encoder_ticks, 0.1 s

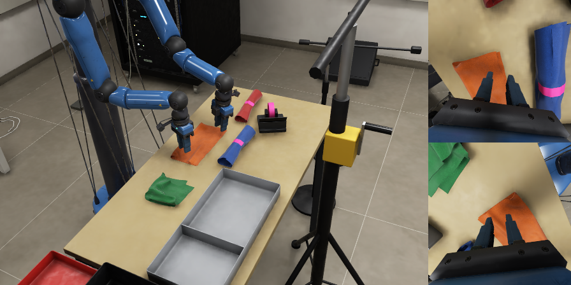R joints -8 4 93 0 -96 -56, 464 -162 64, 1 -1 -100, -90 44 -2, 28. L joints -20 27 59 2 -94 -95, 528 39 57, -14 0 -99, 89 -43 -13, 31. Torso joints 840. Base. Camera 1289 -1346 1165, -40 69 -60, 89 46 -6
1956,2099,3101,2043,953,1412,28,1817,2353,2723,2076,982,962,31,840,0,0,2048

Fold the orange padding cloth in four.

1940,2057,3151,2042,973,1513,32,1804,2357,2720,2075,988,889,31,840,0,0,2048
